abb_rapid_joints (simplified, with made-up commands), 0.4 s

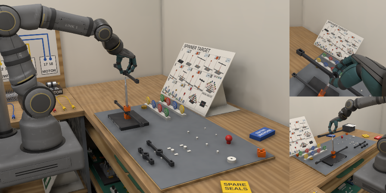R joints -7 -21 -1 127 21 36 1, 410 105 227, 0 35 -94, 100 0 0, 15, tips 13 25 104, 20 51 105, 6 53 105. Torso joints 492. Base. Camera -5 -1045 487, 38 88 -29, 91 -41 -4
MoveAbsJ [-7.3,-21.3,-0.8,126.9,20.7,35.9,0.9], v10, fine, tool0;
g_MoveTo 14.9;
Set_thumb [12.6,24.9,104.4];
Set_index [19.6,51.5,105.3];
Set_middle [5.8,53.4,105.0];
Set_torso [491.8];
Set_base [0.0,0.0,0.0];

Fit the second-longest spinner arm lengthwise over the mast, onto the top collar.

MoveAbsJ [-4.7,-21.4,4.2,127.3,14.9,34.6,6.1], v50, fine, tool0;
g_MoveTo 0.3;
Set_thumb [13.8,36.9,101.1];
Set_index [18.4,45.3,103.3];
Set_middle [5.5,46.7,102.1];
